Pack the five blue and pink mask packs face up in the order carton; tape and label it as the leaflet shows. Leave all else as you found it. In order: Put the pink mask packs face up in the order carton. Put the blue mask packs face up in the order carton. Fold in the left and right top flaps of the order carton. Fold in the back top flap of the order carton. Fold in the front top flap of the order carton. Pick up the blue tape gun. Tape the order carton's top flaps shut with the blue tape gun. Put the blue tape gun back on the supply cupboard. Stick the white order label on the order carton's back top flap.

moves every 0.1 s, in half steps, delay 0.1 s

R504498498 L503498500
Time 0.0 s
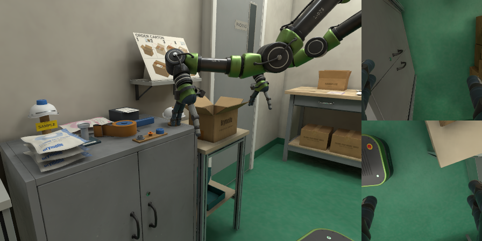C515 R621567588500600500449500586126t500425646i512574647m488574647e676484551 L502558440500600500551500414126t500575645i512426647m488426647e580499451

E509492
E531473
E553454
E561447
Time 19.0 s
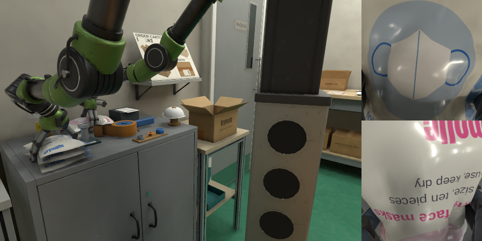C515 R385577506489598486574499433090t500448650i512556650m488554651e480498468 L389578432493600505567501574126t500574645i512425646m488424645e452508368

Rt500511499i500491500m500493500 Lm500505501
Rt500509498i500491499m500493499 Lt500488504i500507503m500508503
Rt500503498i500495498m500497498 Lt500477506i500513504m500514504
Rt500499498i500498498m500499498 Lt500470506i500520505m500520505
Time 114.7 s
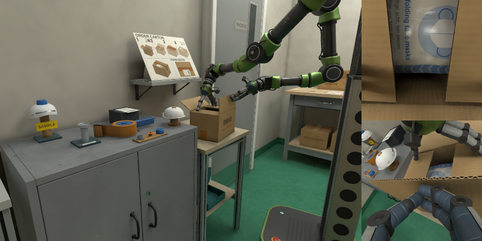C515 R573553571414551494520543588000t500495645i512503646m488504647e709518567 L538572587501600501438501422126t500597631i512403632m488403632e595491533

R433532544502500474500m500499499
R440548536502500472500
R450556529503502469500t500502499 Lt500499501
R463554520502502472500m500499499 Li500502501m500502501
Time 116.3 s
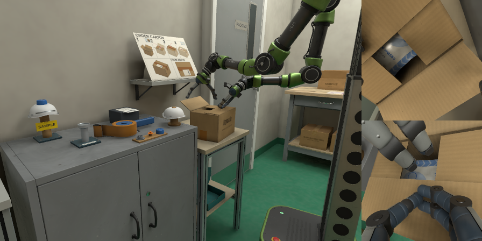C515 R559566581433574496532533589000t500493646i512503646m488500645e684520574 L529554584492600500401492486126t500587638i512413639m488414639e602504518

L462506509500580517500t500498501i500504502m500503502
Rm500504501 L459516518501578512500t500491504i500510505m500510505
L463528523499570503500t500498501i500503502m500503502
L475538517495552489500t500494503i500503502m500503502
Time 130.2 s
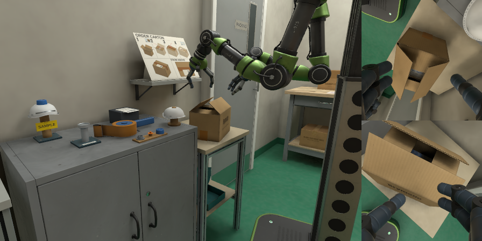C515 R571542573444580521497473596045t500468646i512530647m488530646e676518543 L522530536518594530403511523084t500551646i512450647m488450646e589516468

B524566515
B524567515
B525567515
B525567515
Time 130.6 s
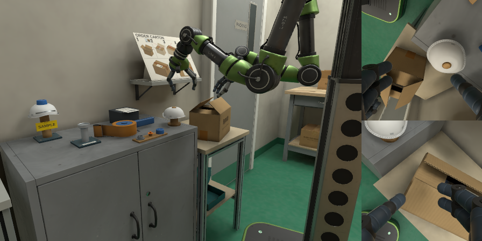C515 R545542549443580519493473596045t500468646i512530647m488530646e652518523 L498531510516594531402511519084t500551646i512450647m488450646e568516445

B525566515
B524563514
B522560513
B521556512
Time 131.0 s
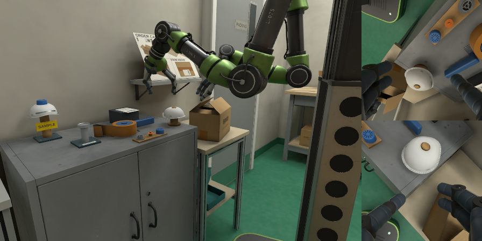C515 R521542524443580516489473596045t500468646i512530647m488530646e628518503 L475530482515594532402511514084t500551646i512450647m488450646e548516421

B519552512
B517546511
B515540509
B513533507
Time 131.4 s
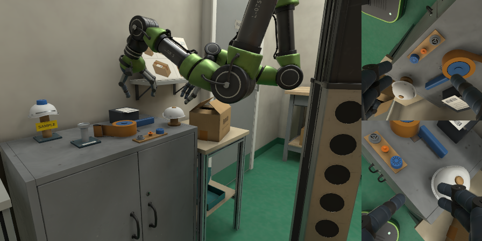C515 R502542502442580514485473595045t500468646i512530647m488530646e611518486 L457531459514593533401511511084t500551646i512450647m488450646e533517400

B510526506
B507519504
B504511502
hold
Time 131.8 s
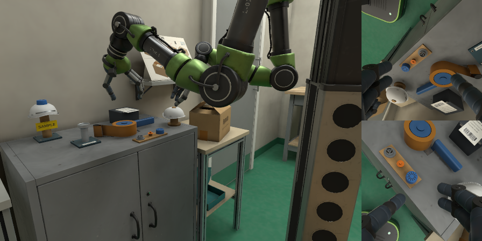C515 R492542491442580513484473595045t500468646i512530647m488530646e601518476 L448531447513593533401511509084t500551646i512450647m488450646e525516390

hold
hold
hold
hold
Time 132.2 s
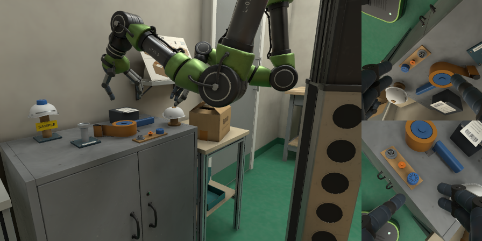C515 R492542491442580513484473595045t500468646i512530647m488530646e601518476 L449530447513594533401511509084t500551646i512450647m488450646e525516389

hold
hold
hold
hold
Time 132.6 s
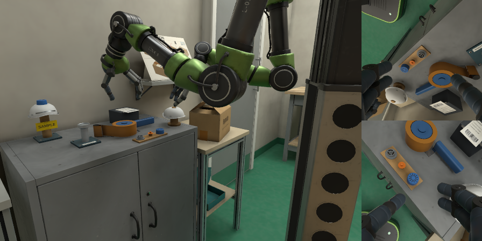C515 R492542491442580513484473595045t500468646i512530647m488530646e600518476 L448531447513594533401511509084t500551646i512450647m488450646e525516389

R470500515521490498500 L508484499509496501500
R434500529541482495500 L513470494520492502500
R390500543561472495500 L514460492528490503500
R363498551572468495500 L515456489531490502500
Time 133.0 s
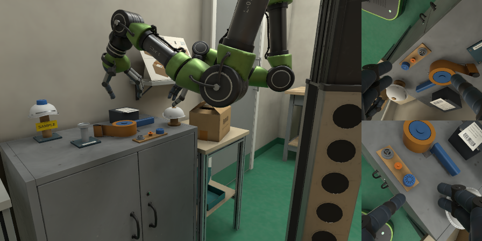C515 R488543493442579518480465591045t500468646i512530647m488530646e596519478 L449528447512592537401510508084t500551646i512450647m488450646e526517388

R345492556575466492500 L515454489531490502500
R345486556571466489500 L518454490531488502500
R368482548559470485500 L518452492531488502500
R400482537544476485500 L520454491529488501500
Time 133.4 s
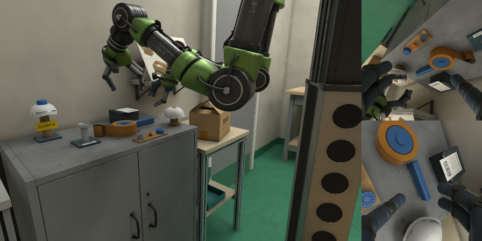C515 R464542503440571537462434565045t500468646i512530647m488530646e572519483 L451521446509585553400508503084t500551646i512450647m488450646e530518384

R440486522526486489500 L515466495522492501500
hold
hold
hold
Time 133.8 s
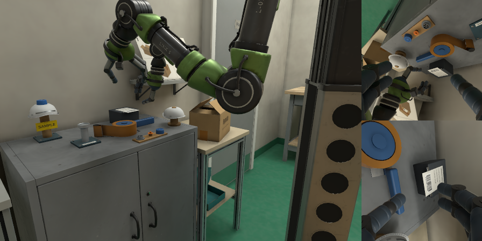C515 R451540508441568544451427547045t500468646i512530647m488530646e557516484 L453515445505577564400508499084t500551646i512450647m488450646e534519382

L502498499
hold
R496514502496500495500
R485538506487500486500
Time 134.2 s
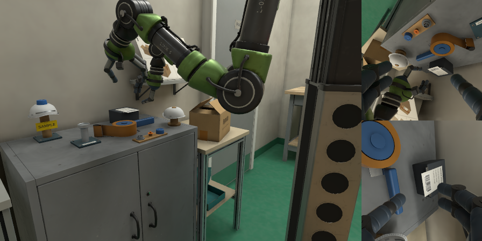C515 R451540508441568544451427547045t500468646i512530647m488530646e557516484 L453515445505576564400508499084t500551646i512450647m488450646e534519382

R474570511476500474500
R465596515464500463500
R464608518458500457500
R467608521456500454500
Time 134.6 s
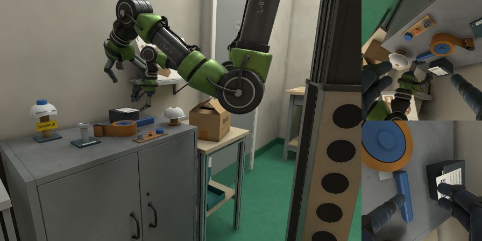C515 R446552509452581534441442556045t500468646i512531647m488530646e549513486 L453515445505576564400508499084t500551646i512450647m488450646e534519382

R477594518456500454500
R487578514457498455500
R495560509462500462500
R502542504469500470500
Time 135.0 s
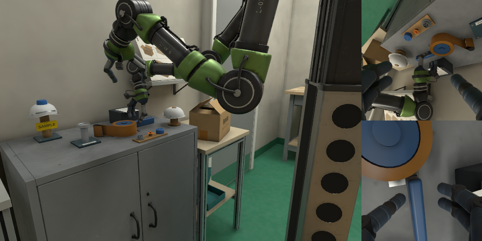C515 R442568512475596512430474566045t500468646i512531647m488530646e530502494 L453515445505576564400508499084t500551646i512450647m488450646e535519382

R504524500480500478500t500506500i500494500m500496501
hold
Rt500506499m500495500
Rt500506500i500494500m500494500
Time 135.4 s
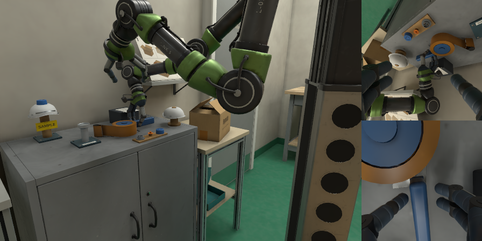C515 R443573512487599501428490569037t500473646i512526647m488528647e518491500 L453515445505576564400508499084t500551646i512450647m488450646e535519382

R504498498t500505500i500494500m500494500
Rt500505500i500494500m500495500
Rt500505500i500494500m500494500
Rt500501500i500494500m500494500
